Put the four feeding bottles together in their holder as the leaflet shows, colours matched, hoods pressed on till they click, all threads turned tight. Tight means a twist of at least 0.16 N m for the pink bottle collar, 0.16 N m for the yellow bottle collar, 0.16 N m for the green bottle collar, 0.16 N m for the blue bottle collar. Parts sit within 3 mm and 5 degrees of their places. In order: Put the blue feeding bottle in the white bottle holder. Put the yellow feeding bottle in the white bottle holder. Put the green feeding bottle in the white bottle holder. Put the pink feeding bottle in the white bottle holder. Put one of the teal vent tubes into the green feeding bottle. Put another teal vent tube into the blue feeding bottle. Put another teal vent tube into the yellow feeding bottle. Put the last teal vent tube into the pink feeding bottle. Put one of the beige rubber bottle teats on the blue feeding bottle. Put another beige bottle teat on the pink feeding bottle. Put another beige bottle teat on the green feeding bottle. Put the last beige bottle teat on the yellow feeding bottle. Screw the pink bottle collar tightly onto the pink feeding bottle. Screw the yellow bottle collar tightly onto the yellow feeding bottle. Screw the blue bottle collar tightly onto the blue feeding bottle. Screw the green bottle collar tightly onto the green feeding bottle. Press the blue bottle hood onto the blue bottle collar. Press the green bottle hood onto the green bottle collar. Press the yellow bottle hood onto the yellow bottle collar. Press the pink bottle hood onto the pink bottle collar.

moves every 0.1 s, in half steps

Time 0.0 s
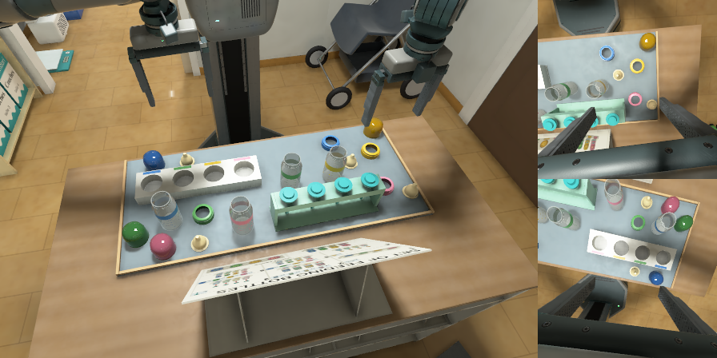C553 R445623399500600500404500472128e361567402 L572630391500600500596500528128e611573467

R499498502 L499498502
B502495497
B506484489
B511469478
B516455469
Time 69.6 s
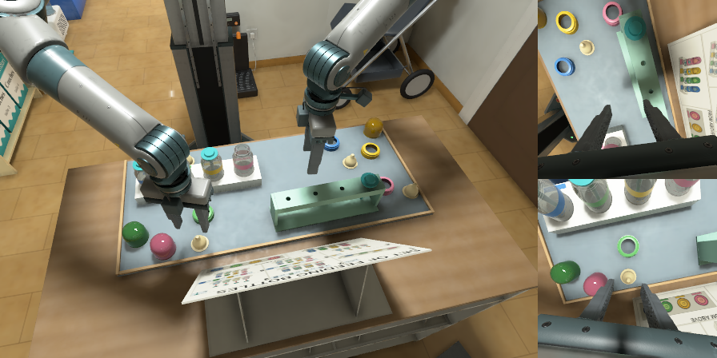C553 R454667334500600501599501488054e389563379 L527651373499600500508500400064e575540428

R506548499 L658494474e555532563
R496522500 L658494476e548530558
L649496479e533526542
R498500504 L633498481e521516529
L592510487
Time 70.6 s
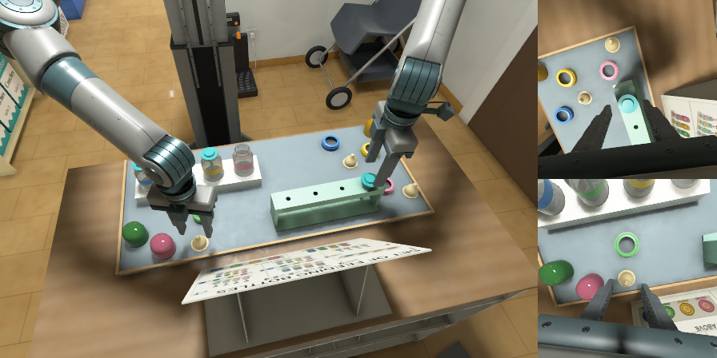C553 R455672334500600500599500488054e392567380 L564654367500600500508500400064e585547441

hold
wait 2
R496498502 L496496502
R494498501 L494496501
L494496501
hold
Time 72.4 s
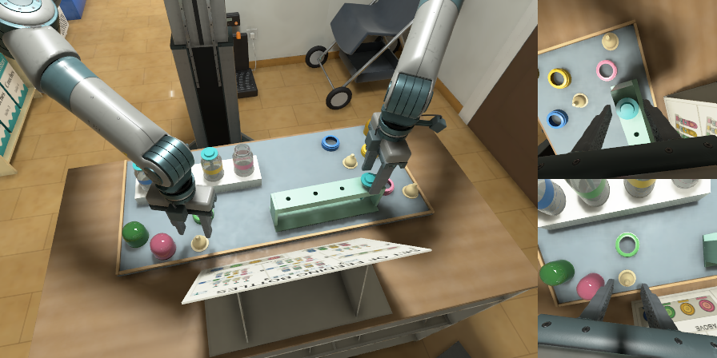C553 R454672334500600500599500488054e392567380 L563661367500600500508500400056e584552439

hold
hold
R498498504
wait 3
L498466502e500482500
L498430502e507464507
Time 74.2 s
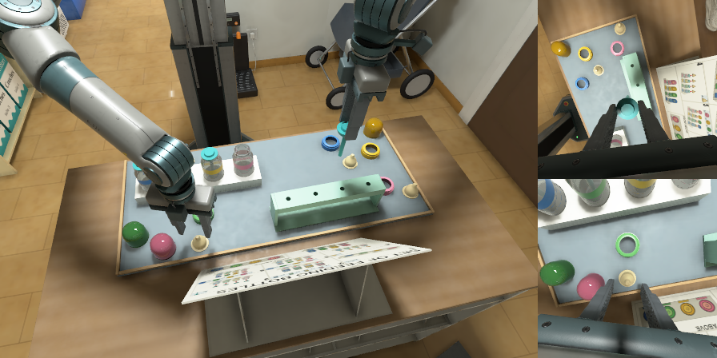C553 R454672334500600500599500488054e392567380 L538621373500600500509499400043e584530442

L344498544
L344502542
L344506544
L344510542e425492421
L346514542
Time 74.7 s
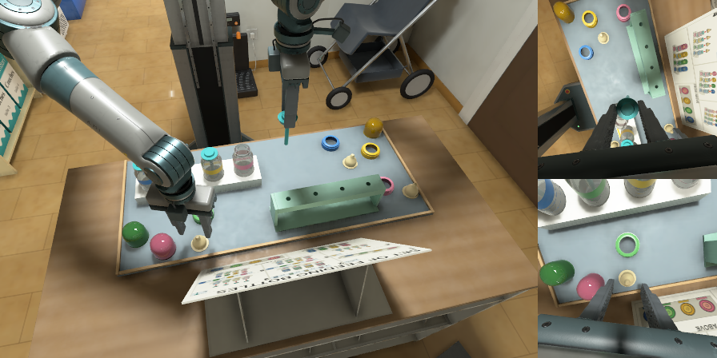C553 R454672334500600500599500488054e392567380 L505622382501600500509500400043e572527427

L350516541
L371516537
L400518528
L441530519
L473544511e475526477
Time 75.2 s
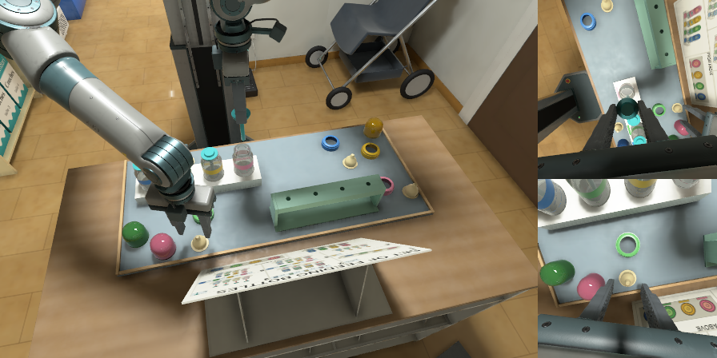C553 R454672334500600500599500488054e392567380 L480627389501600500509500400043e555528413

L493536505e489522489
L500520502
hold
hold
L498498502498502500500
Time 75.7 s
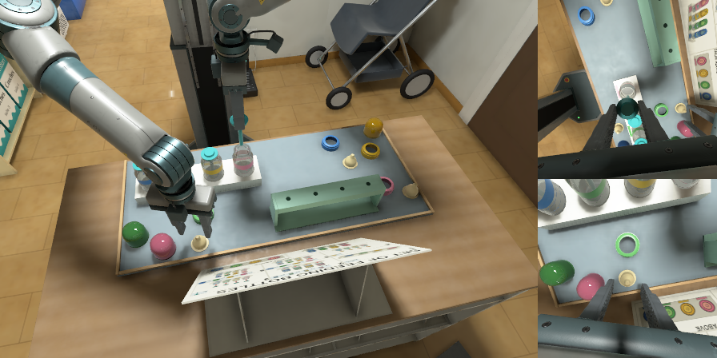C553 R454672334500600500599500488054e392567380 L480631389500600500509500400043e554530412

hold
hold
L500526502500500500500
L500556502
L500586502
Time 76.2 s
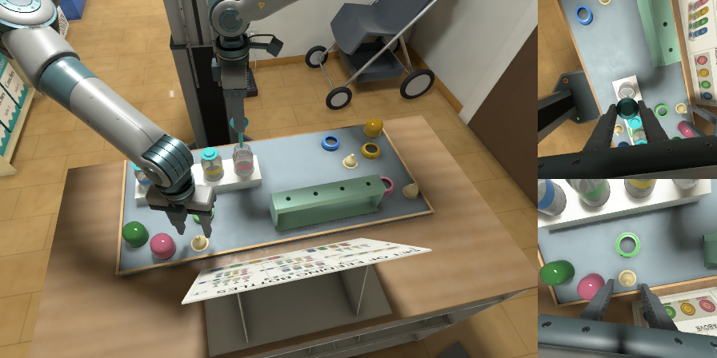C553 R454672334500600500599500488054e392567380 L480635389500600500508500400043e554533411

R498504502 L500596500
R498532500 L500592502e487560486
R498564500 L500582502
R500580502 L500562502
R498574502 L498544502
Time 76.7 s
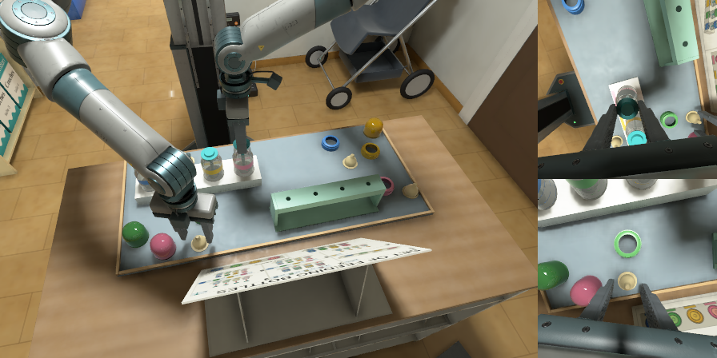C553 R454680333500600501599500488054e395574382 L480654389500600500508500400043e551545409

R498546502 L498524504
hold
R498502502 L498500504
R500498504498498500475 L498498502500500500517
hold
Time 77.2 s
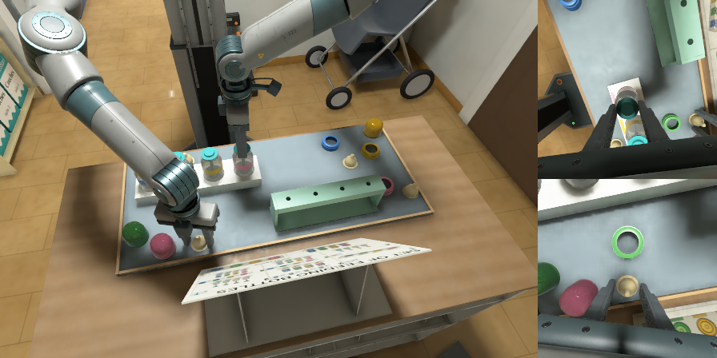C553 R454687333500600500599500489035e398579384 L480657389500600500508500400057e551548409

hold
hold
hold
hold
R495468505e493476491 L502476504
R491436511e470450480 L507456505
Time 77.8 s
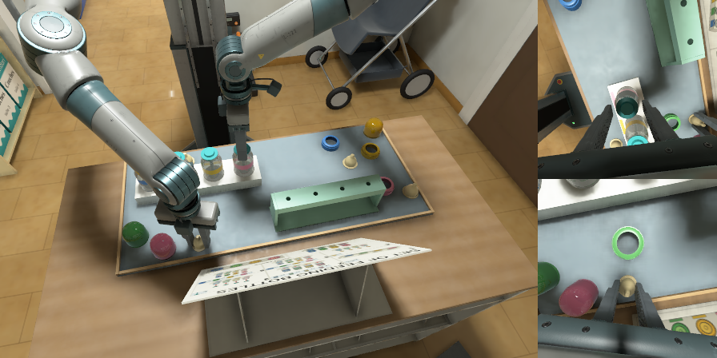C553 R454686334500600500599500489031e397578384 L480657389500600500508500400060e551547409

R473404525e437418468 L531448508
R454396549e409410469 L555456513
R433394571e386402475 L590476519
R421398587502498500500e377400485 L618492522
R410404598e376408495 L638512526
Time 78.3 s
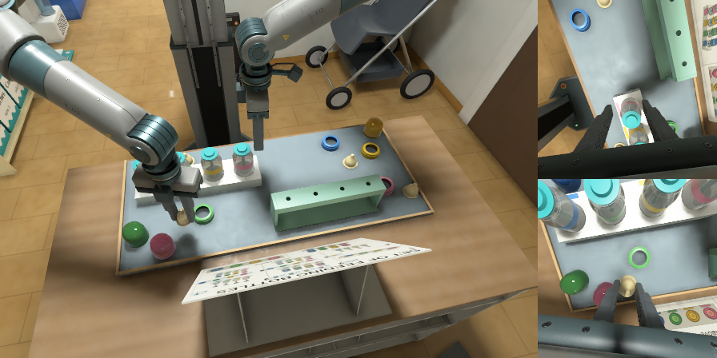C553 R445665343500600498599500490030e377558378 L493649391500600500508500400060e564541418

R405410606504498500500e377416504 L646522527500500500494
R399418609504498500500e378424514 L648532529e596526604
R396422611e383430522 L646536529e596544610
R399430607e390440527 L644540529e586550611
R408438600502498500500e402452531 L644542527
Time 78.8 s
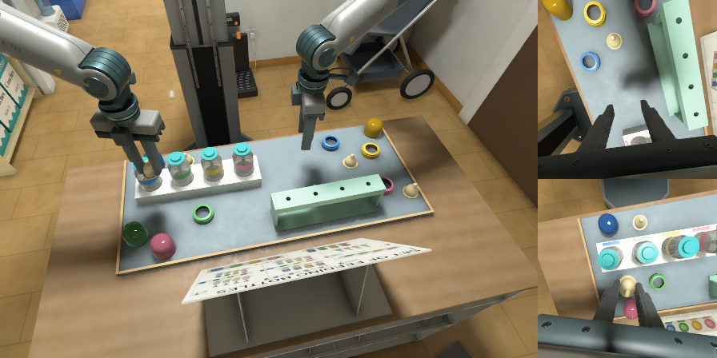C553 R424648365501600499600499491030e350540381 L525656396499600500508500400054e585547441

R431466576 L644544527
R456496547 L642546525e549532596
R477514522 L632546526e540534587
L618542522
L587540516
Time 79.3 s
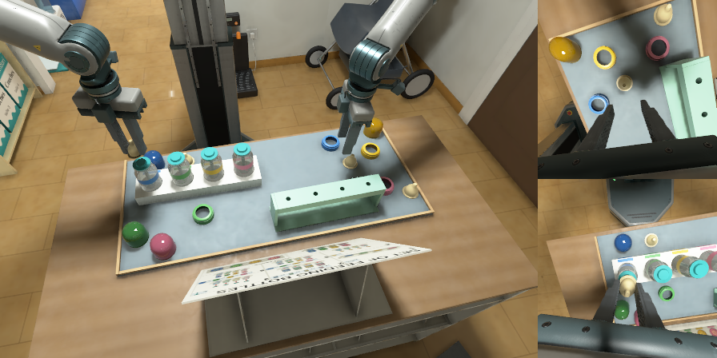C553 R415645375501600499600499492030e340538384 L554666402499600500508500400054e596553461

R498500502502500502500 L549538510
L519530506
hold
hold
hold
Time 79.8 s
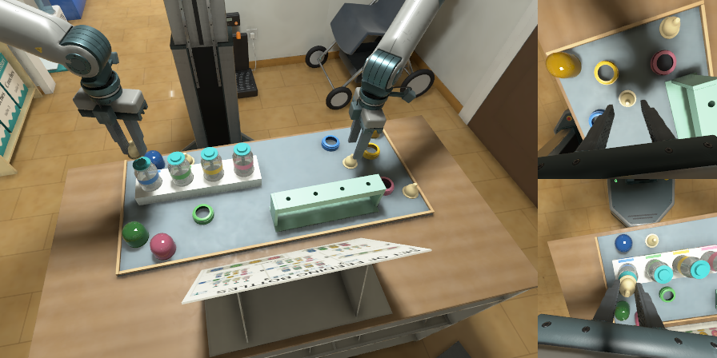C553 R415646375500600500600501492030e341538384 L561672403500600500508500400054e596556464

hold
R498526502 L498532502
R498552500 L498564502
R498562500 L498584502
R500548500 L498574500
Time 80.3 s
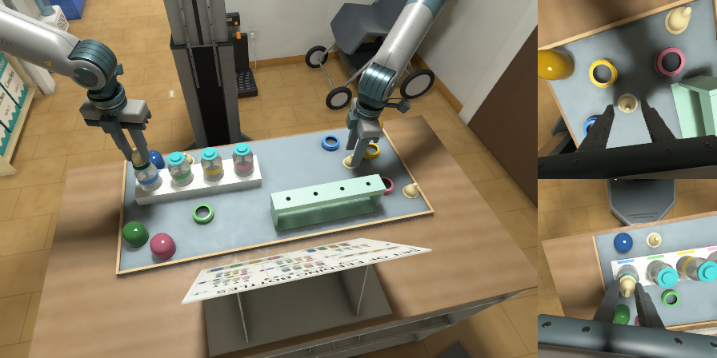C553 R415653375499600500600501492030e342542383 L561682403500600500508500400054e595560461

R498524502 L498546502
R498508504
hold
R498500504498500498519 L498496502498500500475
hold
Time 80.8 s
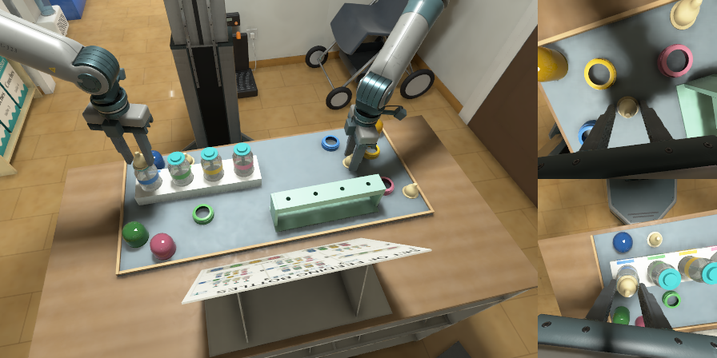C553 R415656375500600500600500492051e343545383 L561686403500600500508500400036e594563459

L498498500
hold
hold
hold
hold
R498464502e502472500 L492476501e500486496
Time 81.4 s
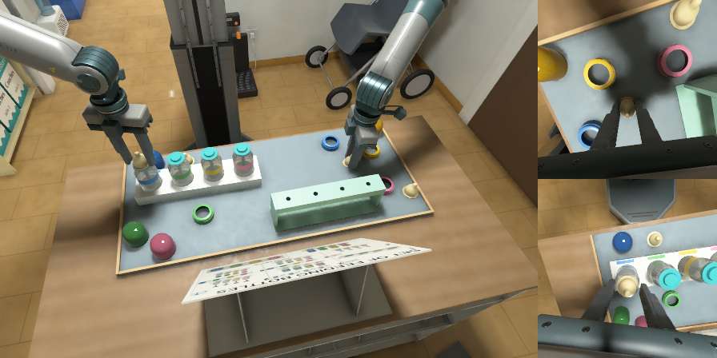C553 R415656375500600500600500492050e342545383 L561686403500600500508500400030e594563459

R500432504 L480450498e501474494
R507408513 L451422492
R516416532 L419410490
R534454556 L389408485
R551498579502500500504 L373414481
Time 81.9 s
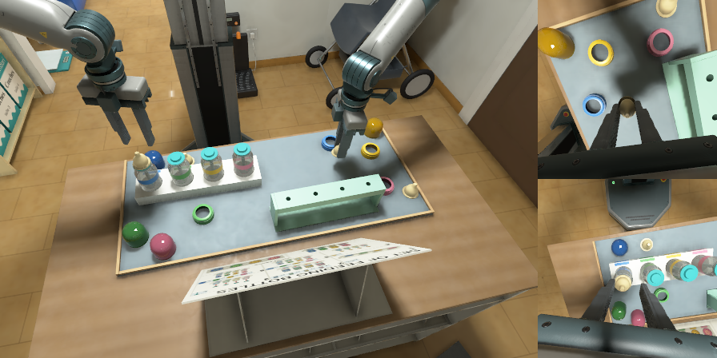C553 R419641381500600499600499492050e342535384 L547670401500600499508499400030e594557457

R563550594 L364422478e459478419
R567586598 L362430478
R561614594 L358432477
R551624582 L355436479
R533614558e565598494 L353438479e424482396
